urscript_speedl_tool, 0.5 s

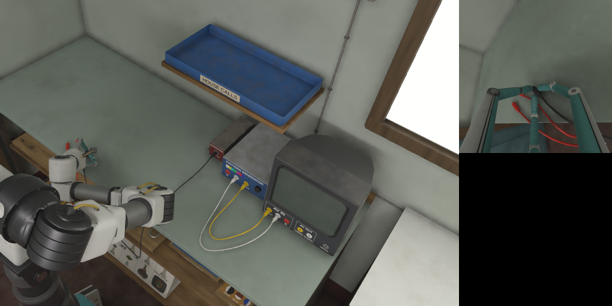R -449 1271 1101, -2 63 78, 2 78 -63, 15, tips 0 -14 199, 13 4 199, -13 4 198. Base. Camera 1283, 6 74 67, 100 -8 0

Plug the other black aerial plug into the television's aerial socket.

speedl(in_tool([0.001, -0.011, -0.007, 0.00, 0.00, 0.00]), a=5)
rq_move(255)
set_thumb([0.000, 0.011, -0.004])
set_index([-0.015, -0.009, -0.006])
set_middle([0.015, -0.009, -0.006])
set_base([0.000, 0.000, 0.000])
